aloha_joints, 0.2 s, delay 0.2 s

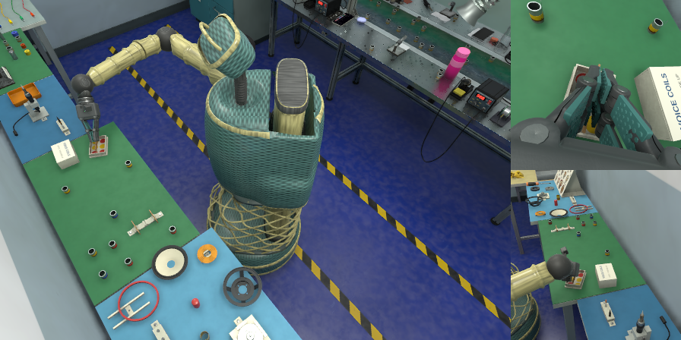R joints 90 44 93 103 128 62 -55, 700 -2 863, -19 71 -68, 96 27 1, 2. Torso joints 442. Camera -46 938 1987, 3 -58 -81, -100 -5 1
[1.572, 0.771, 1.628, 1.805, 2.227, 1.082, -0.962, 0.02, 0.442]

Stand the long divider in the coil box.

[1.578, 0.769, 1.615, 1.806, 2.210, 1.086, -0.956, 0.00, 0.442]
